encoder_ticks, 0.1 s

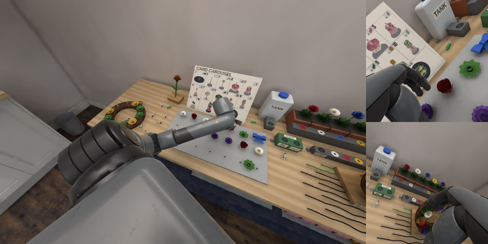R joints 30 79 2 127 74 -93 43, 520 -312 419, 0 0 -100, 100 0 0, 96, tips 17 -13 122, 29 106 123, 6 107 125, -18 107 121. L joints 17 26 -25 104 9 -78 40, 601 203 94, -1 0 -100, -99 -11 1, 63, tips 17 -7 123, 27 -87 124, 6 -86 124, -13 -40 66. Torso joints 718. Base. Head 45 50. Camera 105 54 648, 46 46 -77, 71 -71 0
2385,2945,2066,3488,2893,990,2541,96,17,-13,122,29,106,123,6,107,125,-18,107,121,2241,2347,1768,3230,2149,1163,2499,63,17,-7,123,27,-87,124,6,-86,124,-13,-40,66,718,0,0,2048,2560,2616

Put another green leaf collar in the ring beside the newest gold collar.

2385,2945,2066,3487,2893,990,2541,96,17,-13,122,29,106,124,6,107,125,-18,107,121,2316,2305,1727,3141,2157,1196,2485,63,17,-7,123,27,-87,124,6,-87,124,-13,-40,66,718,0,0,2048,2559,2616
